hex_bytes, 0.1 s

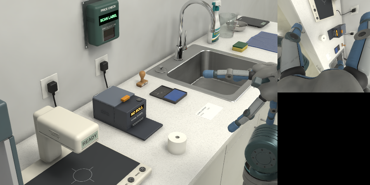R 274 493 844, -55 73 40, 24 -32 92, 160, tips 0 -93 158, 123 0 139, 0 93 158, -123 0 139. Camera 819, 0 49 87, 100 -1 0

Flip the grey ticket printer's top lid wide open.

86D86284F84F7B58481A8800800800800800800800800800800800800
